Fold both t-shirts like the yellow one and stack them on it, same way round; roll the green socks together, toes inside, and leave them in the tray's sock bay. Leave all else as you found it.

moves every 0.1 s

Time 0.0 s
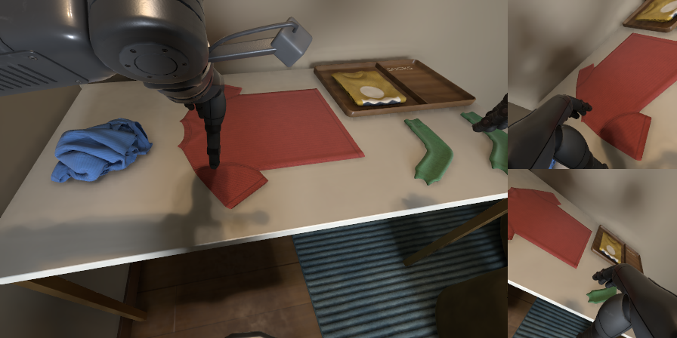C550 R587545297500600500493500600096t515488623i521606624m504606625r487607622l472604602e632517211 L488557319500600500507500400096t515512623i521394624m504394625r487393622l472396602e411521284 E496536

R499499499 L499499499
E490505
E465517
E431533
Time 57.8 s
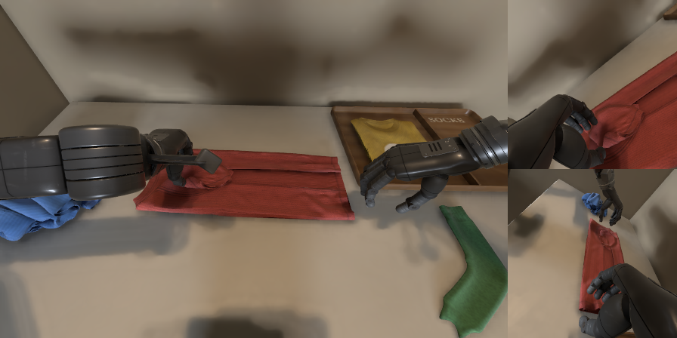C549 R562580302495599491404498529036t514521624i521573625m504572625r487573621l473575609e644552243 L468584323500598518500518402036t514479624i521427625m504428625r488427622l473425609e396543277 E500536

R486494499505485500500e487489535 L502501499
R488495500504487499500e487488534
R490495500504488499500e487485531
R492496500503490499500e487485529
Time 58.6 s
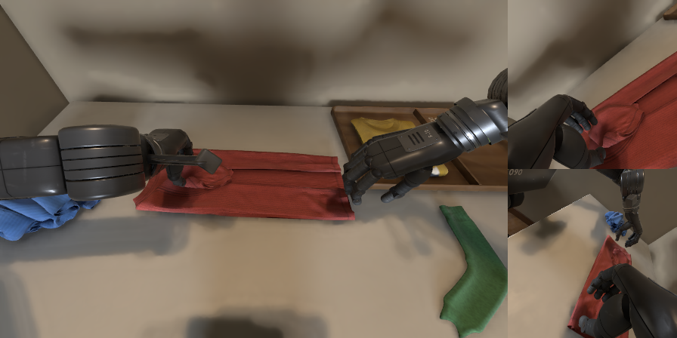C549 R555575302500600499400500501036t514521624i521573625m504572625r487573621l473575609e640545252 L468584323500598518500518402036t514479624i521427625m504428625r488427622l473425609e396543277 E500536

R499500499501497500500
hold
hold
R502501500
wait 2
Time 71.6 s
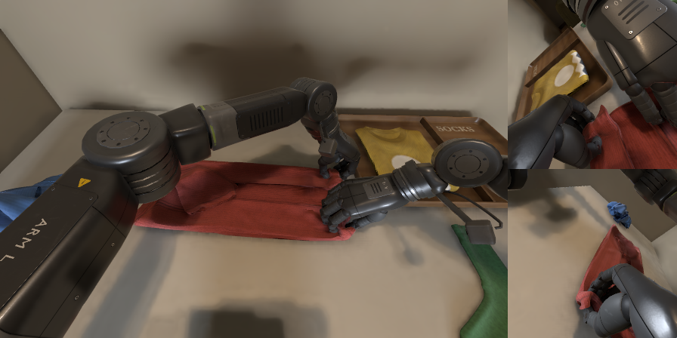C549 R551602301493600500400493500014t517538620i521566624m504569624r487570621l472571609e640553251 L552602336493600500400493500014t516462621i521435624m504431624r488431622l472429610e470551299 E500536

R500502499t500505499i500494499m500495500r500495500l500495500 L499502500t500494499m500505500r500505500l501505500
R499503499t500505499i500494499m500495500r500495500l500495500 L498502500t501494498i500506499m500505500r500504500l500504500
Ri500495500m500496500r500496500l500496500 L498502501t500495499r500504500l500504500
R499503499t500505499i500495500m500497500r500496500l500497500 L498502501t501494498i500506499m500503500l500503500
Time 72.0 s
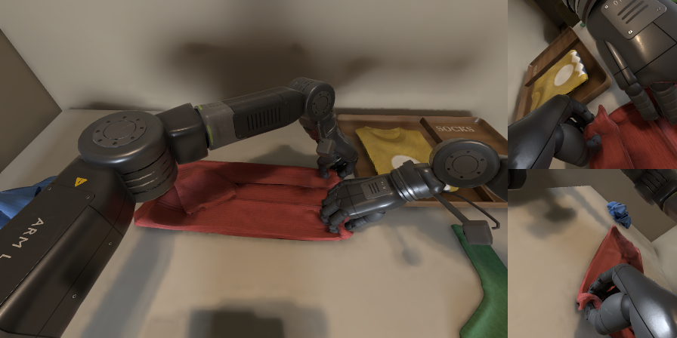C549 R550602301493600500400493500006t517542620i521561624m504564624r487564621l472566609e640553252 L551602336493600500400493500008t516460621i521437624m504436624r488437622l472434610e469551300 E500536

R499502499t500505499i500495499m500497500r500497500l500497500 L498502501t501493498i500507499m500503500r500503500l500503500
R499503499t500506498i500495499m500496500r500497500l500497500 L498502500t501493498i499508499m500504500r500503500l500503500
R499503500t500507498i500495499r500497500l500497500 L498502500t500492498i499508498m500504499
R498503499i500494499m500497500 L498503501t501491497i499509498m500504499r500502500l500502500
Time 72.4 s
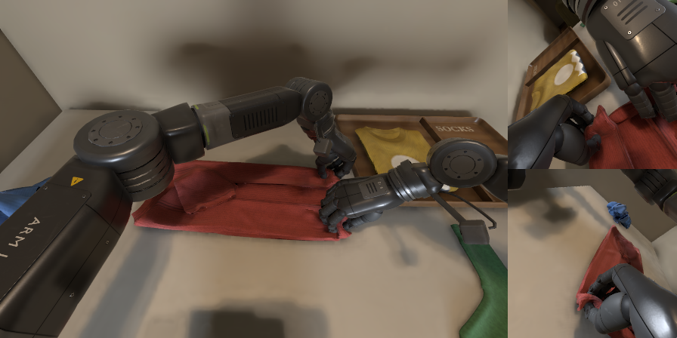C549 R549602301493600500400493500003t516542621i521559624m504561624r487560621l472562609e639553253 L550602336493600500400493500006t516460621i521438625m504438624r488440622l472438610e468551300 E500536

Rt500508498m500497500r500498500l500498500 L498503501t501490497m500504499r500502500l500503500
R499503499i500494498r500498500l500498500 L498503501r500502500
R499503499t501509497i500493498m500497500r500497500l500497500 L498503500i500510497m501504499r500502500
R498503499t501510496m500497499 L498503500t501489496m501505499r500502500l500501500
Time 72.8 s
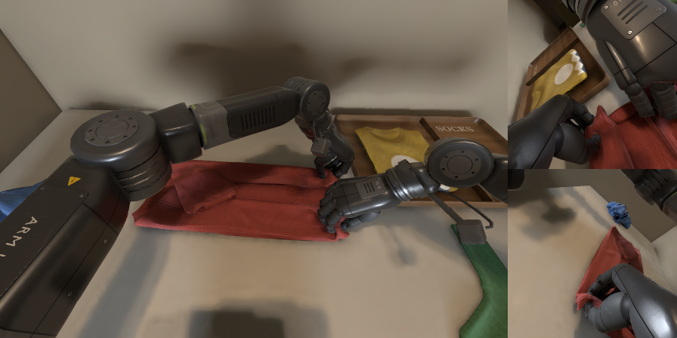C549 R548602301493600500400493500001t517542621i521559624m504559624r487557621l472559609e639553254 L549602336493600500400493500006t516459622i521438625m504439625r488442622l472440610e467551300 E500536

R498503499m500497499 L498503501i500511497l500501500
Ri499492498m500497499l500499500 L498503501
Lt501488496m500505498r500501500l500501500
Rr500499500 Ll500501500
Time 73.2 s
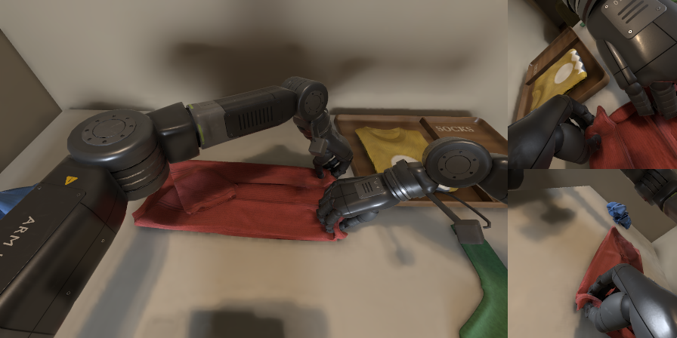C549 R547602301493600500400493500001t516542622i521558625m504558624r487556621l472558609e639553254 L548602336493600500400493500005t516459622i521439625m504440625r488444622l472442610e466551300 E500536

Rt501511496i500492497m500497499l500499500
Li499512496m500505498r500501500l500501500
Rt501512496r500499500 Lt501487495
Ri499491497m500496499
hold
Rr500499500l501499500
Rt501512495
Ri500490497
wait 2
R500499500t501513495m500496499r500499500l500499500 L500498500
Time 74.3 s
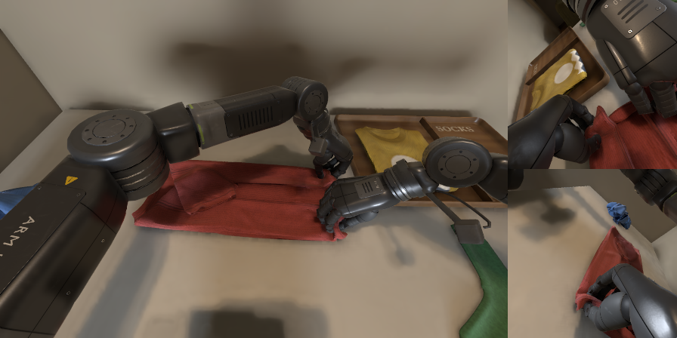C549 R547602301493600500400493500001t516542622i521558625m504558624r487554622l473556609e639553254 L548602336493600500400493500005t516459622i521439625m504440625r488445622l472443610e466551300 E500536

R499493499 L498492500
R498488499 L497487501m500505498
R497485499i500489496m501495498r500499500l500499500 L497484500r500501500l500501500
R497484499t501513495 L497484500
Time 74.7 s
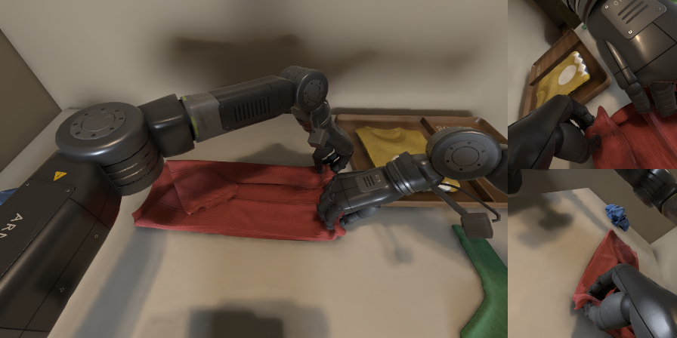C549 R546597301493600500400493500000t517542622i521558625m504557625r487553622l473555609e639552255 L547596336493600500400493500004t516460623i521440625m504440625r488445622l472443610e464548300 E500536

R497484500i499489496 L496484500
R496484500m500495498 L495484501
R495484500 L495483501e475489501
R494484500 L494483500m501505499
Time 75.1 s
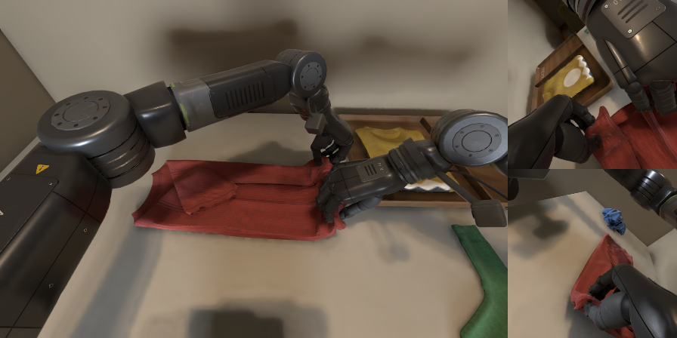C549 R544590301493600500400493500000t516542622i521558625m504557625r487553622l473554609e638550256 L544590336493600500400493500004t516460623i521440625m504440625r488446622l472444609e462544300 E500536

R493483500t501514494 L493483500
R491482500 L491483501m500505498
R490482500 L490482501i500511497
R489482500500500499500e481484529 L488481500500500499500m500505498
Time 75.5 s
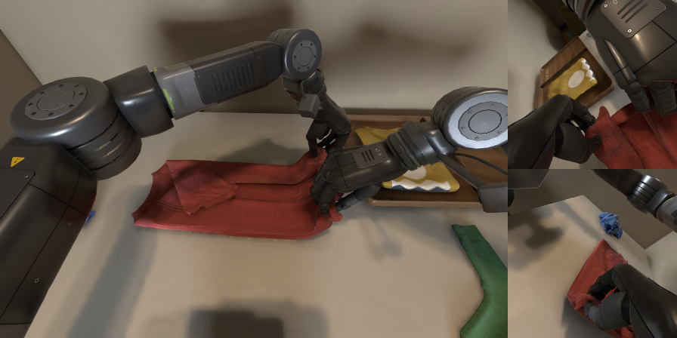C549 R539582301493600500400493500000t516543622i521558625m504557625r487553622l473554609e636547260 L540582336493600500400493500004t516460623i521440625m504441625r488446622l472444609e458540300 E500536

R488482500e480482529 L487481500t501486494
R486483500r500499500 L486482500t501485494i499511496r500501500l500501500
R486483500 L486483501m500505498
R485483500500500499500 L485483501500500499500
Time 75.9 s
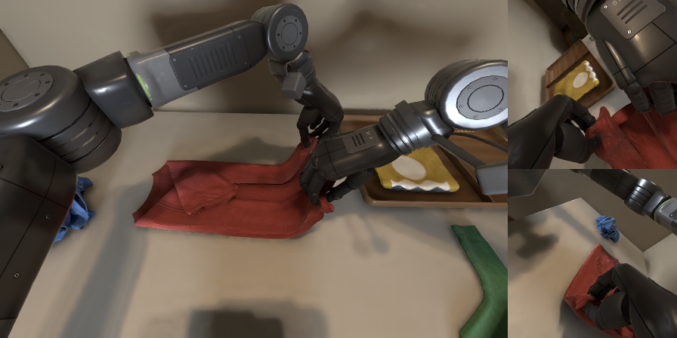C549 R534576302494600500400494500000t516543622i521558625m504557625r487553622l473554609e632543265 L535576336494600500400494500004t516460623i521441625m504441625r488446622l472444610e453537300 E500536

R484483500 L484483501
R482484500500500498500 L481484501500500498500
R481484500 L480484501e462495495
R479486500500500498500 L479485501500500498500i500512496
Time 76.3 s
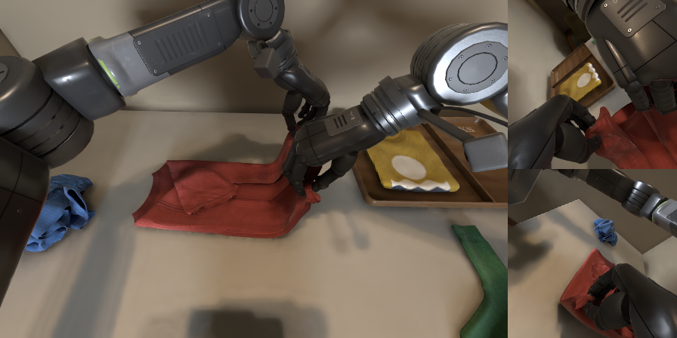C549 R525568302497600500400497500000t516543622i521558625m504557625r487552622l473554609e627538272 L526568337497600501400497499004t516460623i521441625m503441625r488447622l472445609e446534299 E500536

R478487500500500498500e463475531 L478486500500500498500
R477489500500500498500 L477489500499500497500
R477491501500500498500 L476491500499500497500m501506498
R476494501500500497500 L476494501500500497500
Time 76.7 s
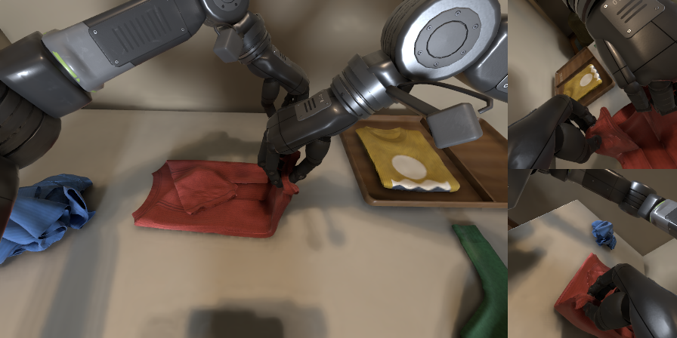C549 R516563302501600500400501500000t516543622i521558625m504557625r487552622l473554609e618532279 L516563337501600500400501499004t516460623i522441626m504442625r488447622l472445609e437533298 E500536

R475494501501500497500 L475494501500501497500
R474495500501500497500 L474495501500501497500t501484494
R474496500500500496500 L473495501500500497500r500501500
R474498500500500496500e448478522 L473497501500500496500l501501500e459510486
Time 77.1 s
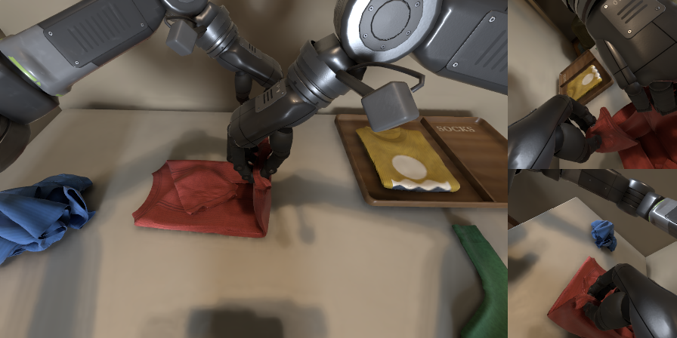C549 R505561302506600500400506500000t516542622i521558625m504557625r487552622l473554609e608527285 L505561337506600501400506500003t516460623i522441625m504442625r488447622l472445609e427535295 E500536

R474499500500500496500 L474499500500500496500e460510485
R474501500500500496500 L474501500500500496500e461514484
R474502500500500496500 L474503500499500495500e463516484
R475504500500500495500 L474505501499500495500
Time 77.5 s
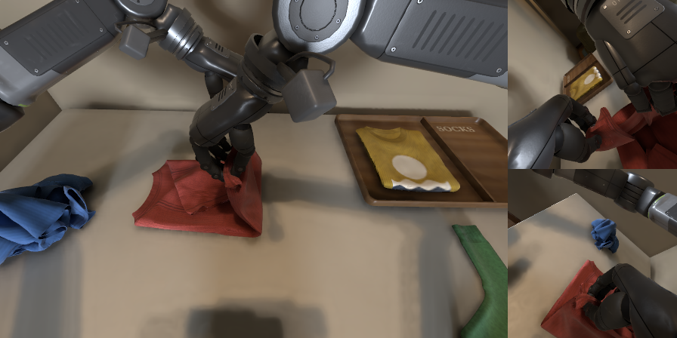C549 R494561303512599500401512500000t516542622i521558625m504557625r487552622l473554609e595522290 L495561338513599500401513500003t516460623i522441625m504442625r488447622l473446609e417538292 E500536

R475506500501500495500 L474506501500500495500
R476507500501500495500 L475507500500500495500
R477508500500500495500 L476507500500500495500
R478509500500500495500 L478509500500500495500
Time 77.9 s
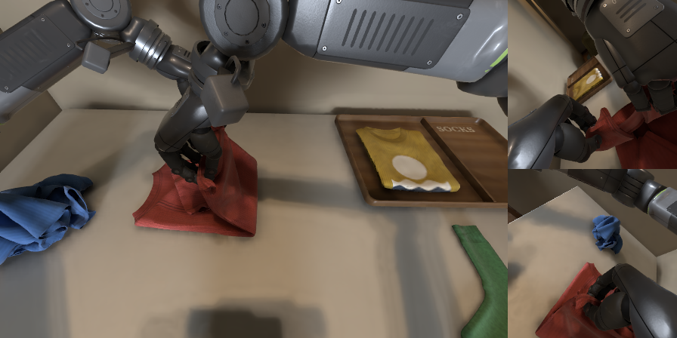C549 R484564303520598500402520500000t516542623i521558625m504557625r487552622l473554609e582519293 L484564338520598500402520500003t516460623i522441625m504442625r488447622l473446609e409543287 E500536

R479510500500500496500 L479510500500500495500
R480511500500500496500e446497504 L480512501500500496500
R481514500500500496500e447497502 L481513500500500496500
R483515499501500495500e447499501 L482515500499500496500
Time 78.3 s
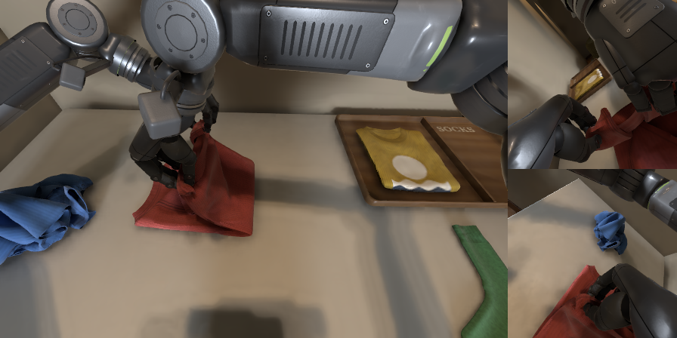C549 R476568303527596500404527500000t516542623i521558625m504557625r487552622l473554609e571518295 L476568338527596500404527500003t516460623i522441625m504442625r488447622l473446609e403549283 E500536

R484516499501500496500 L483516500500500495500
R485516500500500496500 L484516500500500496500
R486516500500500496500 L486515500500500496500
R488515499500500496500 L488515500500500496500e485512485
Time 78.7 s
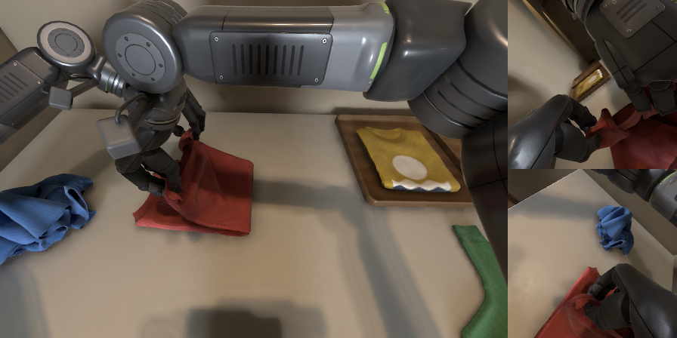C549 R469574304533595500405533500000t516542623i521558625m504557625r487552622l473554609e561520295 L470574339533595500405533500003t516460623i522441625m504442625r488447622l473446609e398554279 E500536

R489515499500500497500e454513499 L489515500500500496500
R491515500500500497500e457519500 L490515499500500497500
R491515500501500497500e456519499 L490515500500500497500
R492515499501500497500e459514496 L491515500500500497500
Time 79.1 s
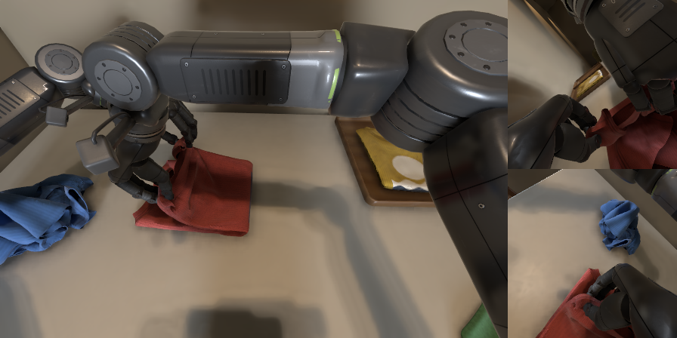C549 R465579304537593500407537500000t516542623i521558625m504557625r487552622l473554609e554524296 L466579339537593501407537500003t516459623i522441625m504442625r488447622l473446609e395557276 E500536

R493515499500500497500e459510494 L492515499
R494514499500500498500e462511494 L493513499500500498500
R495513499500500498500e463516495 L494513499500500498500
R498509499 L497509500
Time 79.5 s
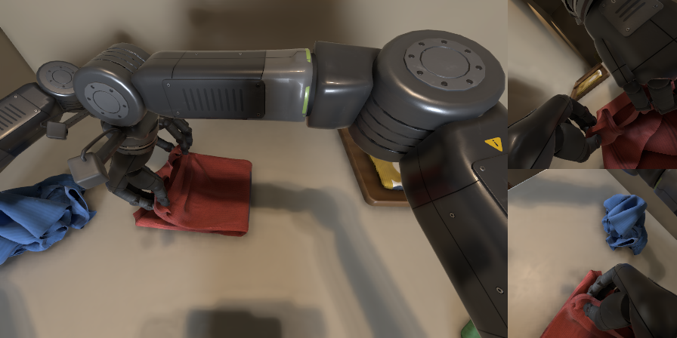C549 R462585304540592500408540500000t516542623i521558625m504557625r487552622l473554609e548528296 L462586339540591501409540500003t516459623i522441626m504442625r488447622l473446609e394560273 E500536

hold
Ri500489496
hold
hold
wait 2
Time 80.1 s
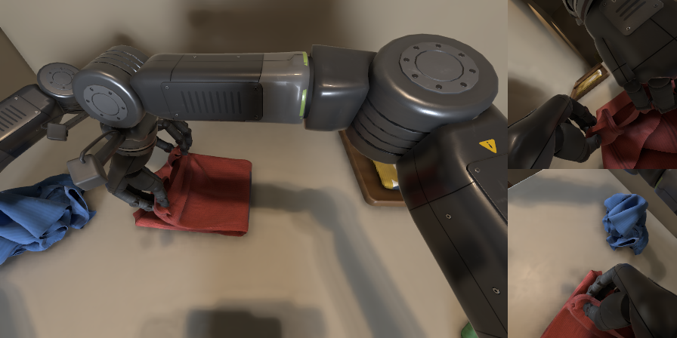C549 R462586304540591500409540500000t517542623i521558625m504557625r487552622l473554609e548529296 L462586339540591501409540500003t516459623i522441626m504442625r488447622l473446609e394561273 E500536

hold
hold
R501503500500500499500 L500502500500500499500
R499506500500500498500 L499504500500500498500
R498508501500500497500 L498507501500500497500
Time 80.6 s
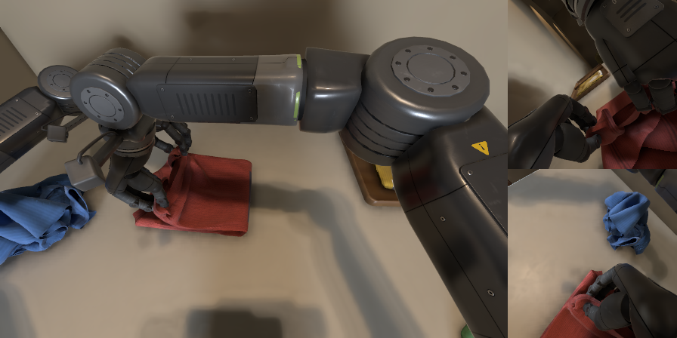C549 R461587304542591500409542500000t517542623i521558625m504557625r487552622l473554609e546529296 L461587339542591501409542500003t516459623i522441626m504441625r488447622l473446609e393561273 E500536

R498509501501500497500e465513492 L498509501
R499510501e466518494 L499510501500500498500
R499510500500500498500e467518493 L500510500500500498500
R500510501500500498500 L500510500500500498500
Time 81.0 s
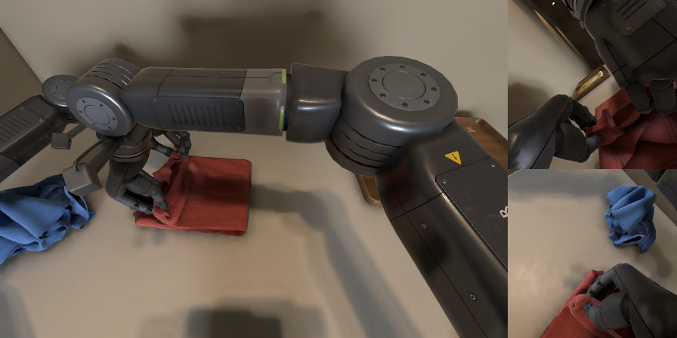C549 R460590305545589500411545500000t517542623i521558625m504557625r487552622l473554609e543533296 L461590340545589501411545500003t516459623i522441626m504441626r488447622l473446609e394564273 E500536

R500510501500500498500 L499510500
R500511500 L500510500500500499500
R500510500500500499500 L501509500
R501509500 L501508500
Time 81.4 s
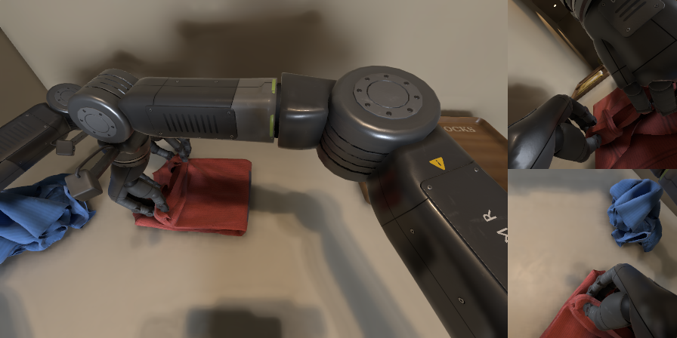C549 R459594306547588500412547500000t517542623i521558625m504557625r487552622l473554609e541535296 L460594340547588501412547500003t516459623i522441626m504441626r488447622l473446609e394566272 E500536

R501507500e472513491 L501507500
R501505500 L501504499500500500500
R502503499
L501501499
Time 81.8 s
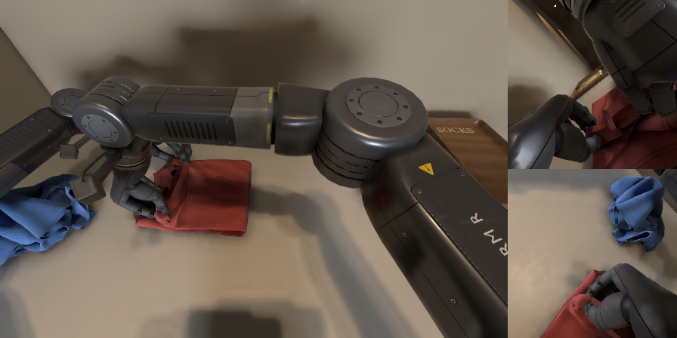C549 R459596306547588500412547499000t517542623i521558625m504557625r487552622l473554609e540538296 L460596341547588501412547500003t516459623i522441626m504441626r488447622l473446609e394567272 E500536

hold
hold
L502500499
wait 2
R502499499500500501500t500513494 L501499499500500501500t501486494
R501498499500500502500t500506498i499494498m500498499r500503500l500503500 L501498499499500502500t500493497i499507497m500503498r500497500l499497500
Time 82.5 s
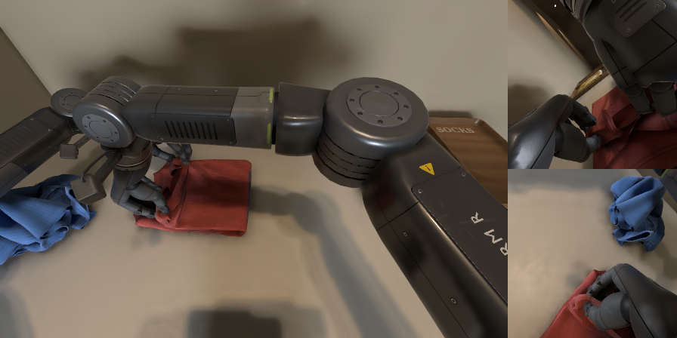C549 R459596306547588500412547500000t517542623i521558625m504557625r487552622l473554609e540538296 L460596341547588501412547500003t516459623i522441626m504441626r488447622l473446609e394567272 E500536

R501498499500500503500t499493501i500503500m500505500r500509500l499509500 L500498499499500503500t499506500i499498499m500497499r500492500l500494500
R501499498500500503500t498492501i500502500m500503500r500508500l500506500 L500498499500500503500t499507502i499498500m500498500
R500499499500500503500t498485501i500508500m500509500r501509500l500507500 L499498499500500504500t499513501i499492500m500492500r500489500l499489500
R499499499500500504500t499488501i500508500m500508500r500509500l500508500 L498499499500500505500t499513501i500492500m500492500r500491500l500490500
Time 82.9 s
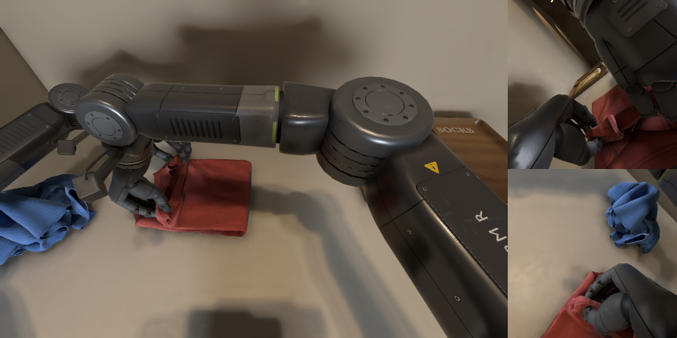C549 R458595306543590500410543499013t515533624i521561625m504561625r487561622l472562609e542538297 L459595341543590500410543500014t515467624i521438625m504438625r488439622l472438610e394565273 E500536

R497500499501500506500l500508500 L496500499500500506500t500507500i500494500m500495500
R494502499501500508500t500498500i500502500m500502500r500503500l500504500 L494502499500500507500t500501500i500499500m500499500r500498500
R491503499500500510500t500498500i500502500m500502500r500502500l500503500 L490502498500500509500t500501500i500498500m500499500r500498500l500497500
R488504499500500511500t500498500i500503500r500503500l500503500 L488503498500500512500t500502500i500497500m500497500r500497500l500497500
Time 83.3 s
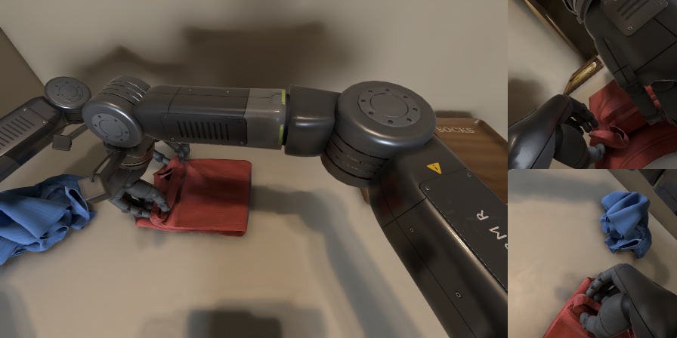C549 R454595306534594500406534499026t515526624i521567625m504568625r487568622l472569609e544540298 L456595341534594500406534500026t515474624i521433625m504433625r488432622l473430609e394563273 E500536

R486503499500500512500t500497500m500503500l500504500 L485501499500500513500l500497500
R485501498500500513500t500497500i500503500m500503500r500503500l500503500 L485500499500500513500t500503500i500497500m500497500r500497500l500497500
R486497498500500513500l500503500 L484497499500500513500m500498500
R487494499500500513500t500497500i500503500m500503500r500503500l500503500 L486493499500500513500t500503500i500498500m500497500r500497500l500497500
